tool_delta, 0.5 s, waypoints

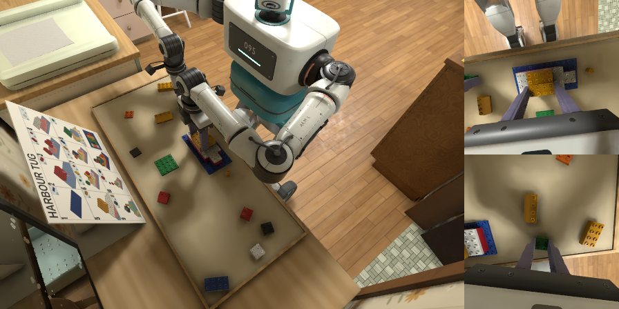R -179 784 737, 0 100 0, -33 0 95, 31. L -96 750 539, 0 100 0, 57 0 -82, 63. Base. Camera 816, 2 84 54, 100 -2 0

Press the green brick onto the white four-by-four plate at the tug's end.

R500499500500500500469 L500500508500500500490 B500500500
